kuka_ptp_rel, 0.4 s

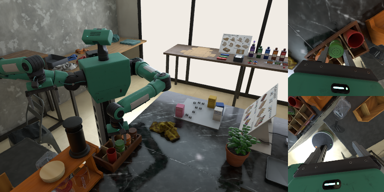R joints 6 114 22 117 -56 102 -146, 384 -429 355, 0 0 -100, 0 -100 0, 110. L joints 95 -1 -95 75 -84 86 -120, 582 -134 110, -1 0 -100, -26 -97 0, 51. Torso joints 670. Base. Camera 1383 -400 863, -77 41 -49, 49 87 -3

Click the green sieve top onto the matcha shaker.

L: PTP_REL {A1 -0.53, A2 -0.33, A3 -0.33, A4 -0.30, A5 -0.33, A6 -0.38, A7 0.03}
L: GRIP(65.7)
